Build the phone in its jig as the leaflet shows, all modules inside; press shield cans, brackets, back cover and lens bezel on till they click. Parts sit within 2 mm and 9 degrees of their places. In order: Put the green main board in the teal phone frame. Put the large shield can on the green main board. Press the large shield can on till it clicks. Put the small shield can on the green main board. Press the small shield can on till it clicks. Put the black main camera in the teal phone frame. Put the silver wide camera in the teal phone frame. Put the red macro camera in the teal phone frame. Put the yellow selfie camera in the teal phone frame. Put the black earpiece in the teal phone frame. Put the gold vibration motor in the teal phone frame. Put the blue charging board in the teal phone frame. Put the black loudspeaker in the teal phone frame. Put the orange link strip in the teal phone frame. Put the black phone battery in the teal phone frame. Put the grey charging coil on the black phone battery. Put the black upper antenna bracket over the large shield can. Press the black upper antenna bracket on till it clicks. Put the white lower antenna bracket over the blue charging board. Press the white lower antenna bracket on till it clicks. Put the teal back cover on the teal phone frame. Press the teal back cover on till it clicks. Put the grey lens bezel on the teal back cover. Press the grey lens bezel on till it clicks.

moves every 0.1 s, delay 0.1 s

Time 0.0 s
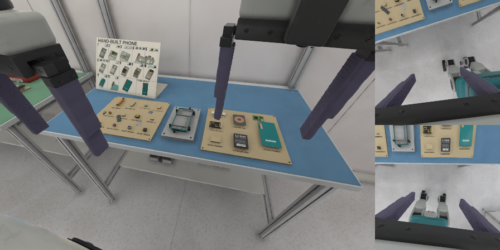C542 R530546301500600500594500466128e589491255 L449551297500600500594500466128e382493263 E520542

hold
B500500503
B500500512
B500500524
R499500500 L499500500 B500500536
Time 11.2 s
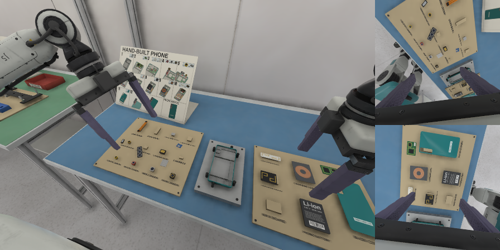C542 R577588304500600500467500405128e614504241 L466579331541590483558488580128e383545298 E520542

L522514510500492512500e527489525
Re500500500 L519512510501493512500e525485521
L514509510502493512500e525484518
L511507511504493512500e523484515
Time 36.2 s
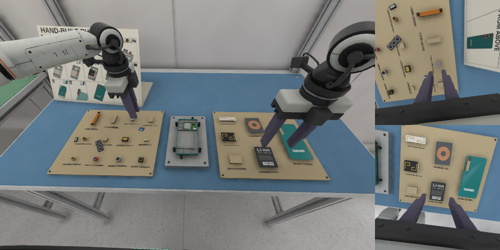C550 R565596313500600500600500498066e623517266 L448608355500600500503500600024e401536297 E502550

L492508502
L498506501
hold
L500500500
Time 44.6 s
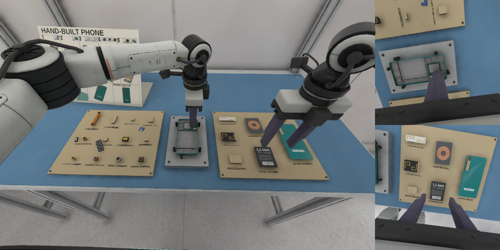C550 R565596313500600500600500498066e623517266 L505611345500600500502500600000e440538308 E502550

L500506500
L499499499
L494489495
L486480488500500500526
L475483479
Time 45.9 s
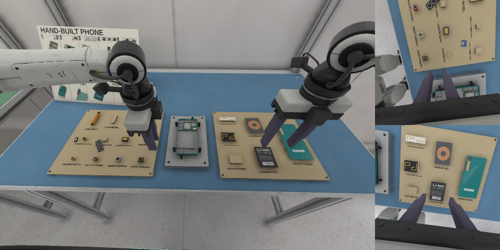C550 R565596313500600500600500498066e623517266 L471605317500600501502499600026e401534297 E502550

L476510481
L487511489
L495510496
L499506499
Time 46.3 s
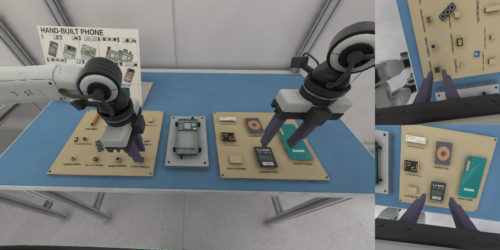C550 R565596313500600500600500498066e623517266 L463609310501600501503499600026e390536290 E502550

hold
hold
L500504500
L500508500
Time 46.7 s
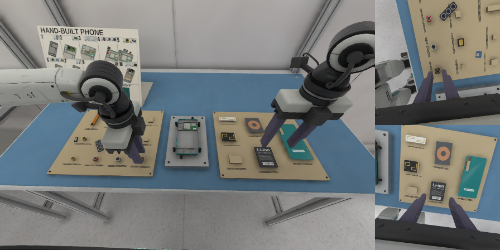C550 R565596313500600500600500498066e623517266 L462610310500600500503500600026e390537290 E502550

L500509500
L500508501
L500507501
L500506500e501499501
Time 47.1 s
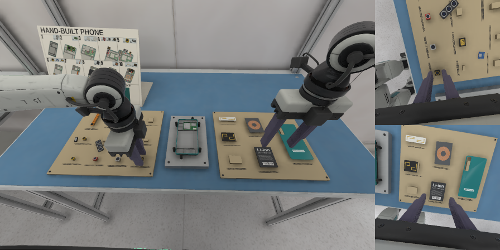C550 R565596313500600500600500498066e623517266 L462614311500600500503500600026e390538290 E502550

hold
L500501500
hold
L500500500500500500486
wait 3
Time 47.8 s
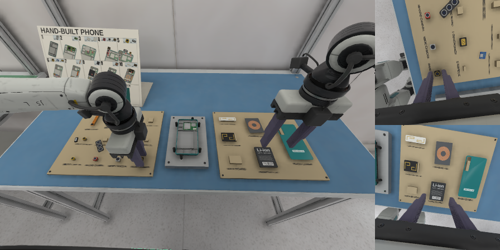C550 R565596313500600500600500498066e623517266 L462615310500600500503500600026e391538290 E502550

hold
L500500500500500500495
hold
L500500500500500500495
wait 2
L500494500
L502487501
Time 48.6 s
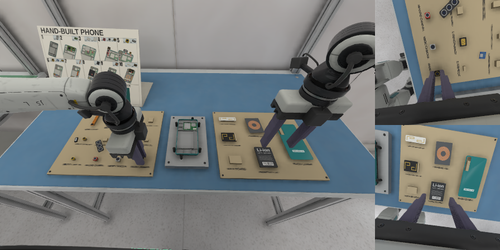C550 R565596313500600500600500498066e623517266 L462615310500600500503500600015e391538290 E502550

L508481510
L516479520
L525484530
L531491538
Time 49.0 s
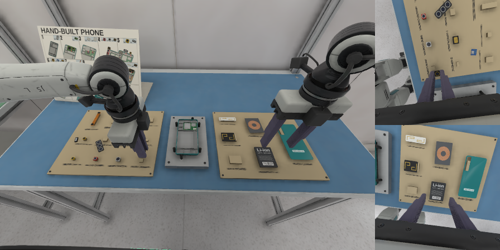C550 R565596313500600500600500498066e623517266 L466608315500600500503500600015e394535293 E502550

L534496541
L534499541501499500500
L533500541
L532500540
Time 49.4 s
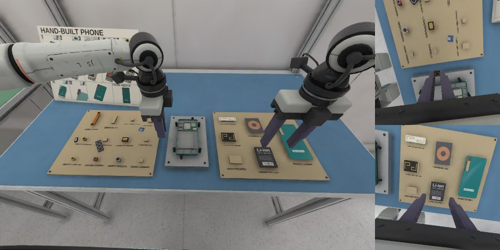C550 R565596313500600500600500498066e623517266 L480605332500600499503501600015e412535302 E502550

L528501534
L522503527
L513506517
L506508508
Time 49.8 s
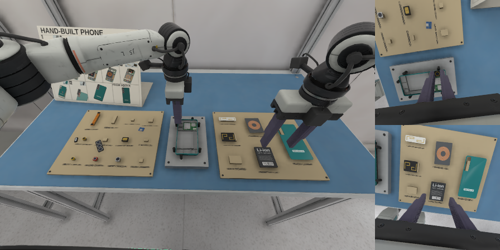C550 R565596313500600500600500498066e623517266 L492605346500600499502501600015e429536307 E502550

L501506503
hold
hold
hold
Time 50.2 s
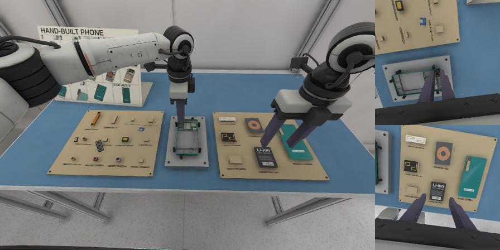C550 R565596313500600500600500498066e623517266 L494608348500600500502500600015e432537307 E502550

L500502500
L500505500
L500506500
L500505500
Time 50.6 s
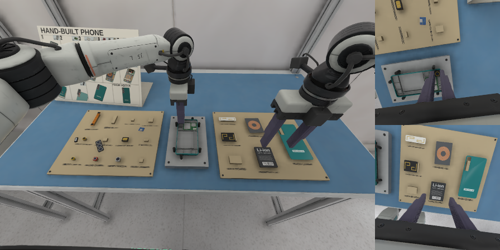C550 R565596313500600500600500498066e623517266 L494609349500600500502500600015e431537307 E502550

L500503500
L500502500500500500510
L500501500500500500506
hold
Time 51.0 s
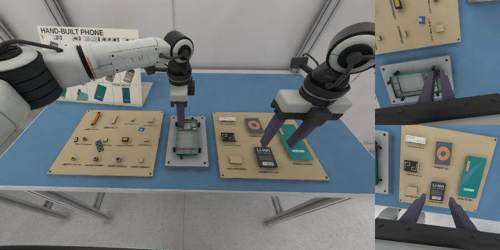C550 R565596313500600500600500498066e623517266 L494610349500600500502500600015e432538307 E502550

hold
hold
hold
hold
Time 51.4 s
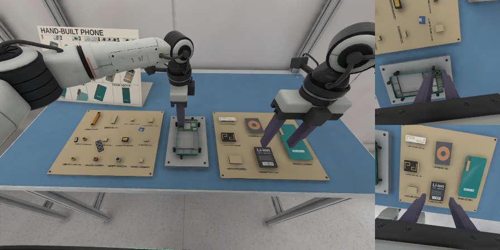C550 R565596313500600500600500498066e623517266 L494610349500600500502500600025e432538307 E502550

hold
hold
hold
L500494500
L498488498
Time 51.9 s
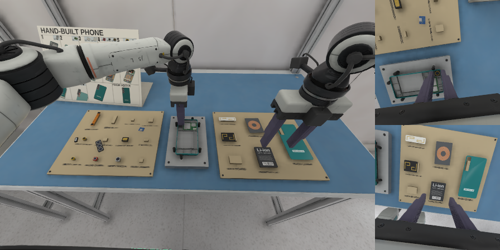C550 R565596313500600500600500498066e623517266 L494610348500600500502500600021e432538307 E502550

L487488490
L474492481500500500503
L464496474
L459500469e451494485
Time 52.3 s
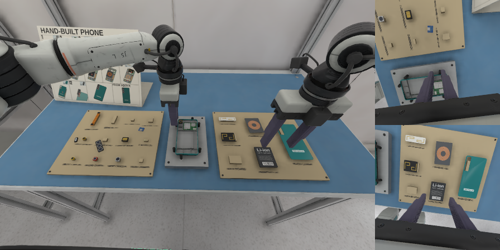C550 R565596313500600500600500498066e623517266 L486606343500600501502499600022e424536306 E502550

L458502467e453495482
L458503468
L457503468
L457503468
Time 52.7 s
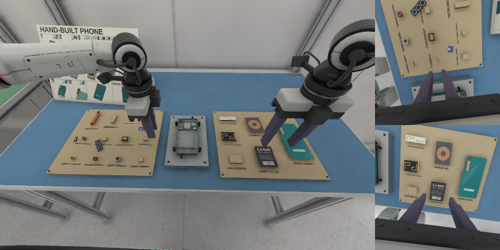C550 R565595313500600500600500498066e623517266 L468605329500600501502499600024e402533298 E502550

L458504468
L460504469
L465504474
L472505480
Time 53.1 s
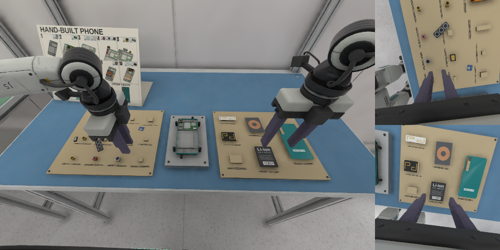C550 R565595313500600500600500498066e623517266 L450607316500600501502499600024e384535284 E502550

L483507487
L492508494
L497506498
hold
